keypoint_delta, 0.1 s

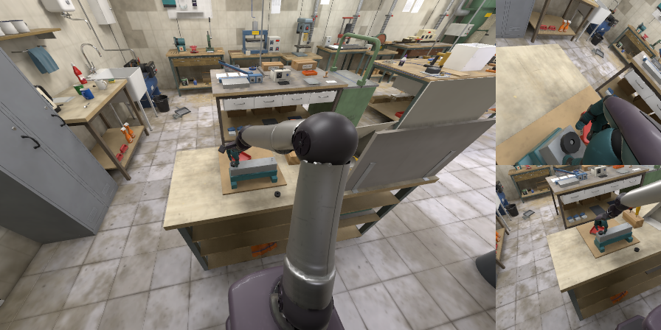R -70 548 595, 0 100 0, -55 0 83, 25, tips 15 19 124, 15 75 126, 6 43 74, -10 41 66, -21 39 59. Base. Camera 708, 0 69 72, 100 0 0

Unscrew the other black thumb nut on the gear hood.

R500509500497499504502499496t500500500i500500500m500500499r500500500l499500499
